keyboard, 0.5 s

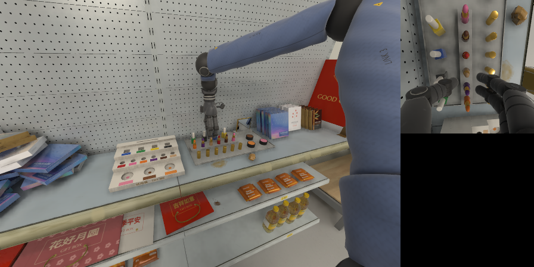R 53 350 664, 4 100 -6, 24 -6 -97, 38, tips 0 -31 177, 15 29 178, -15 29 178. Base. Head -18 28. Camera 452, 0 47 88, 100 0 0

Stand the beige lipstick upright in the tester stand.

> f31 x17 thumb 0 7 0 index 0 -6 0 middle 0 -6 0
